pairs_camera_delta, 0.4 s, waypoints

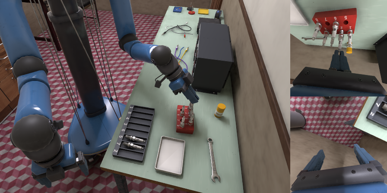R -227 231 537, 1 70 71, 95 -24 22, 94. L 197 11 740, 63 71 32, 43 -65 63, 5. Camera 662, -1 -70 -72

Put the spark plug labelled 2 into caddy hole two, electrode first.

R: position x=+0 y=+0 z=+0 | L: position x=+0 y=+3 z=+3 grip=-5
